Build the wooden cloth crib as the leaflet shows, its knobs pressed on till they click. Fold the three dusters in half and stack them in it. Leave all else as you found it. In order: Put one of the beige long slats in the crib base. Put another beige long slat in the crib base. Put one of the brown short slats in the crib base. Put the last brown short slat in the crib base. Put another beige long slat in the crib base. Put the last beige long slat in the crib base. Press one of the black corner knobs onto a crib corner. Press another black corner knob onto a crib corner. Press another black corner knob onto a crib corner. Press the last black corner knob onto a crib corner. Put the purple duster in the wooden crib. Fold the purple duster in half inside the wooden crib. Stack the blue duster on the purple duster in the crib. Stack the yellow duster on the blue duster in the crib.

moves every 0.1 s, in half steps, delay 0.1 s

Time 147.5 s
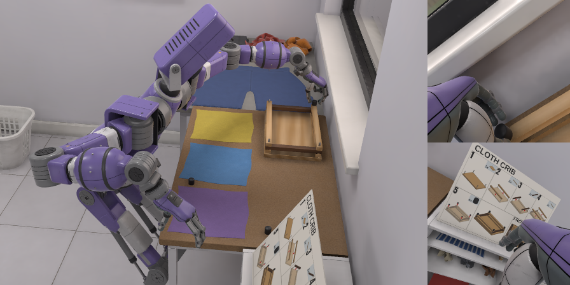C532 R485751536500600500594500466096t515488623i521606624m504606625r487607622e394720565 L621779785500600500400500506027t515474625i523432625m507432625r490460566e524726778

Lt500494500i500503501m500504501
hold
Lt500494500i500504500m500505500
Lt500499500i500506500m500506500
Li500506500m500506500
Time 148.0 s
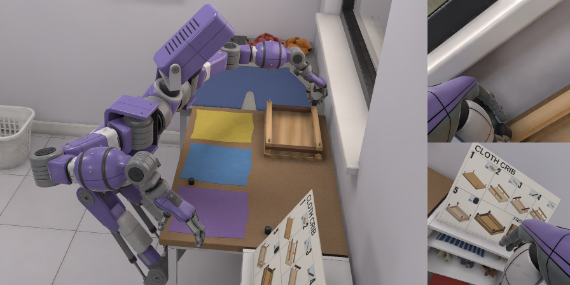C532 R485751536500600500594500466096t515488623i521606624m504606625r487607622e394720565 L621779785500600500400500506018t515470625i523436626m507437626r490460566e524726778

Li500505500m500501500
Li500506499
Lt500497500i500503500m500502499
Lt502480494i499509497m499512496r500500499
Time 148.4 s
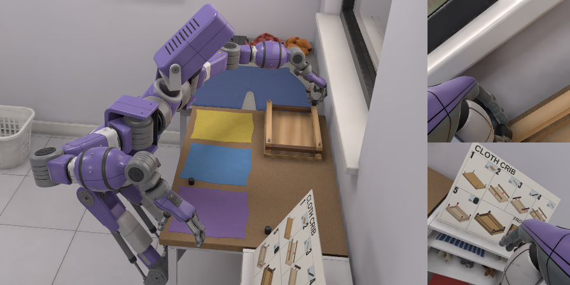C532 R485751536500600500594500466096t515488623i521606624m504606625r487607622e394720565 L621779785500600500400500506016t515471625i524441626m507438626r490460566e524726778

Lt504467486i497515494m499517492r500500497
Lt504465484i497516492m499518491
Lt504465484i496517493m499518491r500500497
Lt504466485r500500497
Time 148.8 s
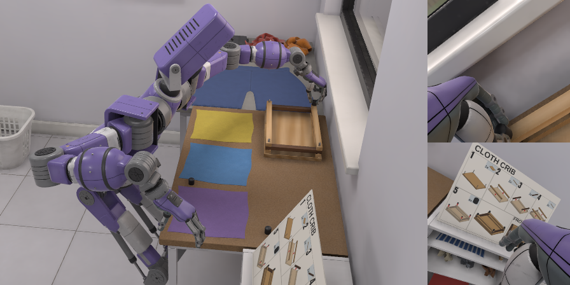C532 R485751536500600500594500466096t515488623i521606624m504606625r487607622e394720565 L621779785500600500400500506012t515468624i525443625m508440626r490460563e524726778

L500500500i496516494m496519491
Li497516493r500500497
hold
Lr500499497
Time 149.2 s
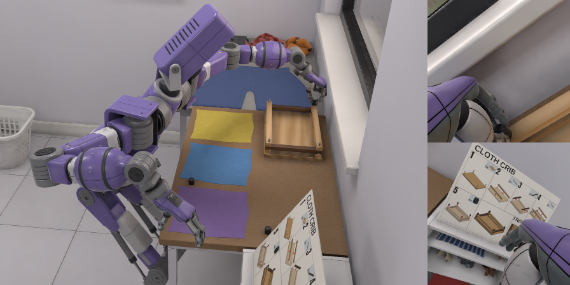C532 R485751536500600500594500466096t515488623i521606624m504606625r487607622e394720565 L621779785500600500400500506010t515468624i524444625m504441626r490459560e524726778

Lt505463481i496516492m502520489
Lt504464482i496516493r500499498
Lt504463482r500499498
Lt504461479i494518491m502522487
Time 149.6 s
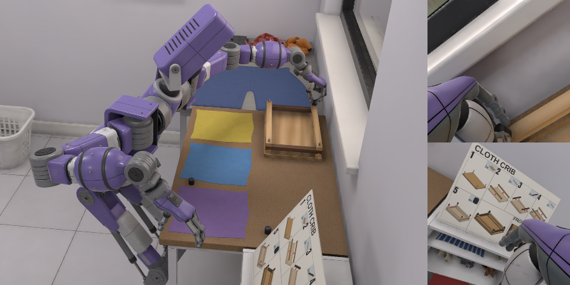C532 R485751536500600500594500466096t515488623i521606624m504606625r487607622e394720565 L621779785500600500400500506008t517466624i526445625m503441626r490458557e524726778

L501504501t504458476i493519490m502525485r500499499
L501506501
L501510501
L501514501t503458476
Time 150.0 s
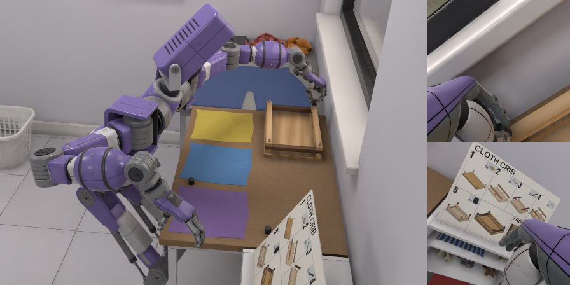C532 R485751536500600500594500466096t515488623i521606624m504606625r487607622e394720565 L621779785500600500400500505008t517466624i526446624m504441626r490457556e524726778

L501518501
L501520501
L501522501
hold
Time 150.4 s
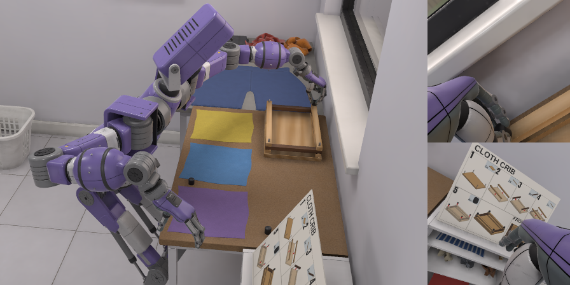C532 R485751535500600500594500466096t515488623i521606624m504606625r487607622e394720565 L621779785501600500400501505008t517466624i525446624m504441626r490457556e524727778

Lt505457475m500524486
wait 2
L501524501
L501526501
L501528501
L503530503
L503530503
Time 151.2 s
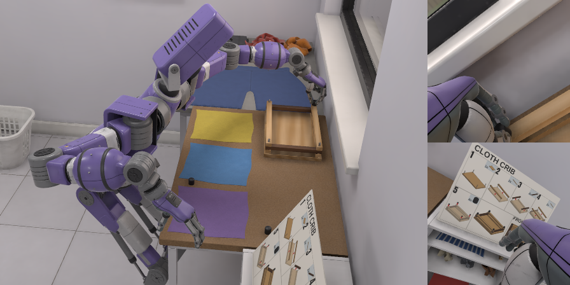C532 R485751535500600500594500466096t515488623i521606624m504606625r487607622e394720565 L621779785501600500400501505008t517466624i525446624m505441626r490457556e523727778

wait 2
L501532501
L501534501
L503536503
hold
